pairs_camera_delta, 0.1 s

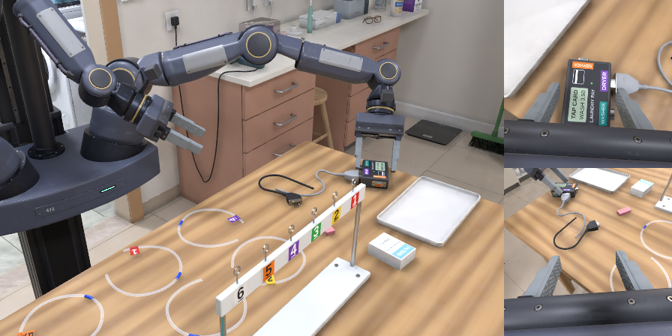R -114 -60 1059, 85 45 26, 2 48 -88, 70. L 292 -6 1196, -13 97 -18, -98 -9 18, 71. Camera 605, 0 -88 -48

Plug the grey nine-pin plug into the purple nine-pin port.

R: position x=-4 y=+0 z=-2 rotation rx=-0.1 ry=-0.1 rz=+0.1 | L: position x=+0 y=+0 z=+0 rotation rx=+0.0 ry=+0.0 rz=-0.1
